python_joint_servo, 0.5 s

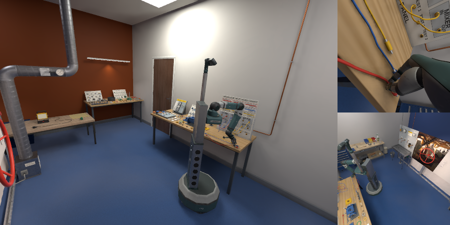R joints -15 83 117 -63 -38, 431 93 797, 28 -31 -91, 71 70 -2, 0, tips 15 39 125, 16 55 127, 6 44 66. Torso joints 855. Base. Camera -440 -1618 1711, -2 96 -28, 100 4 5
arm.servo_j([-0.268, 1.456, 2.047, -1.103, -0.663])
arm.gripper.move(0.000)
arm.move_thumb(0.015, 0.039, 0.125)
arm.move_index(0.016, 0.055, 0.127)
arm.move_middle(0.006, 0.044, 0.066)
torso.move(0.855)
base.move(0.000, 0.000, 0.000)

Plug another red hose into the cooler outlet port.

arm.servo_j([-0.263, 1.419, 2.068, -1.088, -0.667])
arm.move_thumb(0.016, 0.048, 0.122)
arm.move_index(0.018, 0.043, 0.122)
